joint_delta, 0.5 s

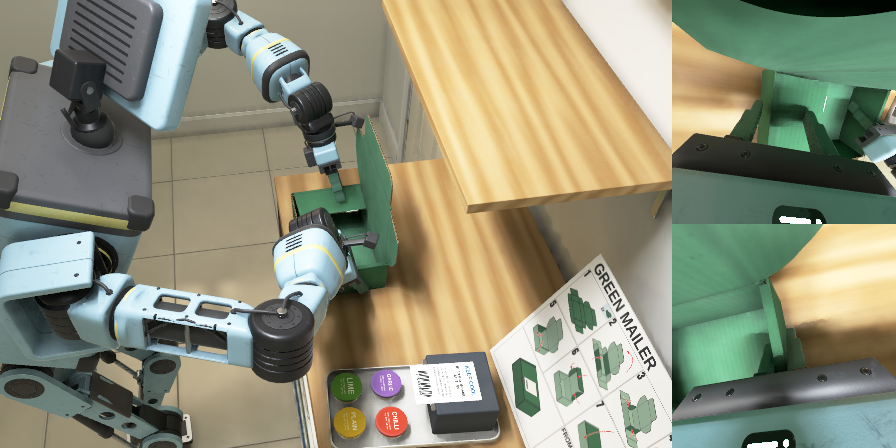R joints 117 28 -107 106 -121 70 -95, 552 -99 21, 47 1 -88, 2 -100 0, 9. L joints 126 39 -107 103 -87 55 -118, 545 119 82, 24 -32 -92, -7 -95 32, 58. Torso joints 429. Base. Camera 325 -985 1188, 13 67 -73, 98 -18 1

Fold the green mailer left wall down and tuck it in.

R494502492511467497520491 L510480480517441507560501 B500500500
